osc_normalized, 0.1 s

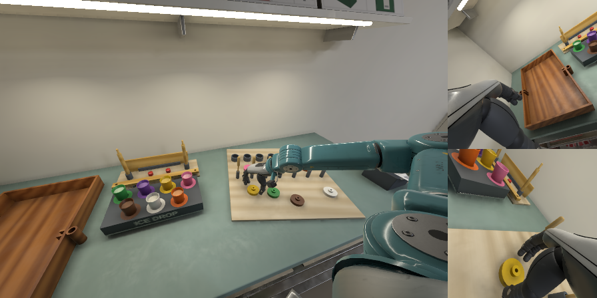R 437 -419 38, 0 0 -100, 100 3 0, 57, tips 15 10 125, 24 83 126, 6 82 125. L 388 391 315, 0 0 -100, -100 0 0, 96, tips 15 12 123, 21 -106 124, 4 -106 125. Base. Head -38 33. Camera 171 -55 504, 66 -52 -54, -62 -79 0

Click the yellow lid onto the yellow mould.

[0.000, -0.003, -0.026, 0.000, 0.000, 0.000, -0.03, 0.001, 0.016, 0.000, 0.000, -0.024, 0.000, 0.000, -0.016, 0.000, 0.000, 0.000, 0.000, 0.000, 0.000, 0.000, -1.00, 0.000, 0.000, 0.000, 0.000, 0.000, 0.000, 0.000, 0.000, 0.000, 0.000, 0.000, 0.000, 0.000, 0.000]
